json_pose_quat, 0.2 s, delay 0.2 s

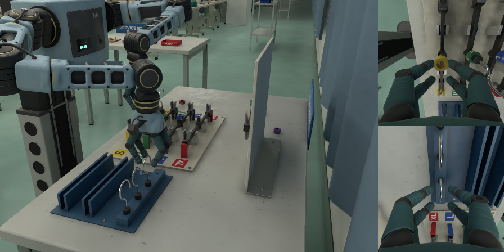R 468 -299 98, -1 0 -100, -100 -1 1, 26, tips 19 -21 131, 19 21 131, -19 21 131, -19 -21 131. L 286 23 110, 0 1 -100, 100 0 0, 21, tips 19 19 131, 19 -19 131, -19 -19 131, -19 19 131. Base. Camera 808 -989 523, -29 87 -40, 95 32 0
{"right": {"position": [0.468, -0.299, 0.098], "rotation": [0.004, 0.710, -0.704, -0.002], "gripper": 0.026, "thumb": [0.019, -0.021, 0.131], "index": [0.019, 0.021, 0.131], "middle": [-0.019, 0.021, 0.131], "ring": [-0.019, -0.021, 0.131]}, "left": {"position": [0.286, 0.023, 0.110], "rotation": [0.003, -0.708, -0.707, -0.001], "gripper": 0.021, "thumb": [0.019, 0.019, 0.131], "index": [0.019, -0.019, 0.131], "middle": [-0.019, -0.019, 0.131], "ring": [-0.019, 0.019, 0.131]}, "base": [0.000, 0.000, 0.000]}

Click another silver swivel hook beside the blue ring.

{"right": {"position": [0.468, -0.297, 0.082], "rotation": [-0.002, 0.707, -0.707, -0.001]}, "left": {"position": [0.286, 0.024, 0.110], "rotation": [0.002, -0.708, -0.707, 0.000], "gripper": 0.006, "thumb": [0.018, 0.016, 0.130], "index": [0.019, -0.014, 0.129]}}
